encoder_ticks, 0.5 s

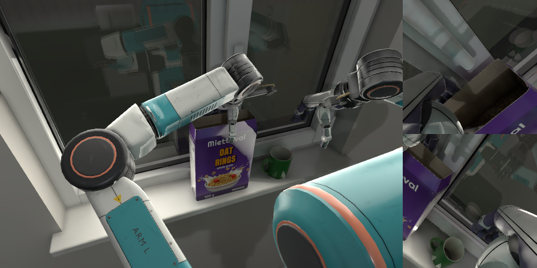R joints 125 58 -75 126 95 -101 68, 383 -181 287, 0 0 -100, 100 0 0, 93, tips 15 -10 122, 21 103 119, 4 105 123, -13 105 119, -28 101 98. L joints 120 26 -86 99 86 -93 72, 500 10 256, -7 2 -100, -100 2 7, 90, tips 15 4 122, 21 -103 119, 4 -99 123, -12 -99 120, -28 -101 99. Torso joints 460. Camera -13 254 661, 76 -26 -60, -32 -95 0
3466,2711,1197,3484,3129,903,2823,93,15,-10,122,21,103,119,4,105,123,-13,105,119,-28,101,98,3416,2341,1065,3175,3029,995,2863,90,15,4,122,21,-103,119,4,-99,123,-12,-99,120,-28,-101,99,460

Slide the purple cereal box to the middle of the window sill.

3466,2712,1197,3484,3129,903,2823,93,15,-10,122,21,103,119,4,105,123,-13,105,119,-28,101,98,3448,2342,1087,3132,3059,966,2819,88,15,5,122,21,-99,120,4,-99,123,-12,-99,120,-28,-101,98,460
